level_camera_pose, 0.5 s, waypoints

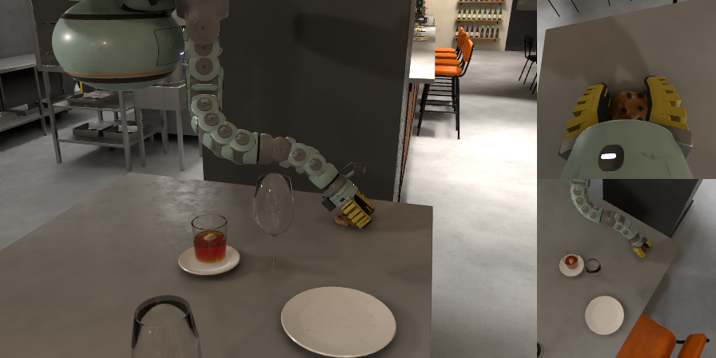R 246 543 1168, 72 66 -21, -28 1 -96, 47. Camera 565, 0 35 93, 100 0 0
R561636542572566479472501404047

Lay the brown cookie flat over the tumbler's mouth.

R560630543566570471461499408058
